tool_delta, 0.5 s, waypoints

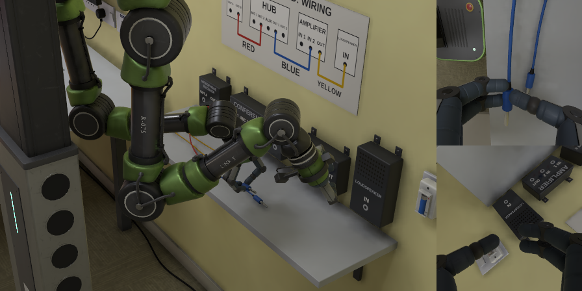R 256 812 1256, 46 66 60, -28 -53 80, 23, tips 0 -21 129, 12 19 131, -12 19 131. L 83 1015 1523, 3 100 -5, 84 0 54, 3, tips 0 8 125, 12 -10 130, -12 -13 132. Base. Camera 1070, 1 50 86, 100 -1 0

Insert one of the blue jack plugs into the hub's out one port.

R500500500500500500501t500500500i500500500m500500500 L548526468522480438497t500481485i500518488m500522485 B500500500
